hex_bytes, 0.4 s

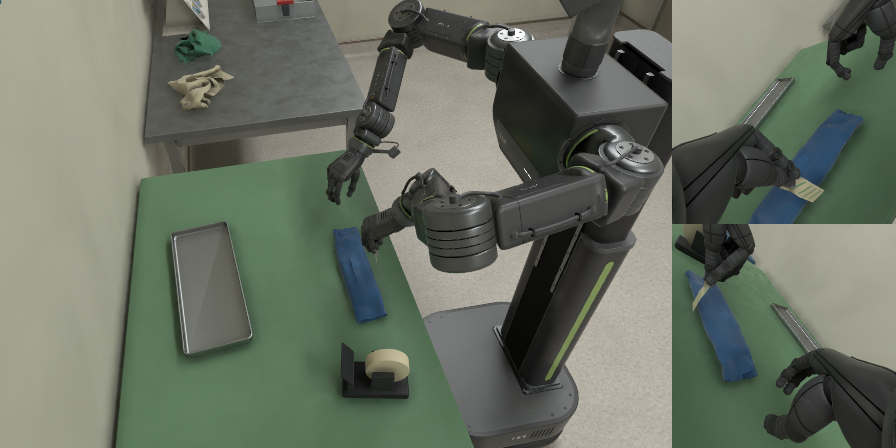R 4 845 954, -10 99 -9, -73 -14 -67, 31, tips 12 17 104, 20 61 105, 5 61 105, -8 34 55, -18 33 50. L 72 828 770, -5 100 0, 100 5 -3, 0, tips 11 -37 105, 21 -38 104, 3 -40 107, -9 -36 47, -18 -35 43. Base. Camera 912, -1 70 71, 100 2 0

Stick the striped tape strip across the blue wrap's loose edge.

8008008008008008009DF8008008008008008008008008008008008008008008008066A887F7697FE801FFF800800800800800800800800800800800800800800800800800800
